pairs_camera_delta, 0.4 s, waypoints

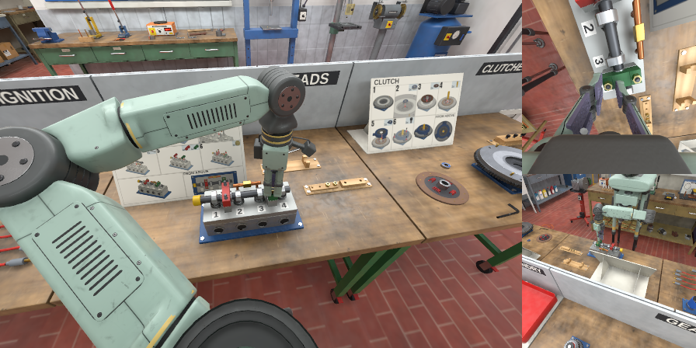R 31 31 523, -1 72 69, 10 -69 72, 22. Base. Head -10 44. Camera 544, 0 -72 -69

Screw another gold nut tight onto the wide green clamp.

position x=-1 y=+0 z=+0 rotation rx=+0.0 ry=-40.5 rz=-39.2 | base forward=+0 left=+0 turn_left=+0.0 | head pan=+0.1 tilt=-0.1
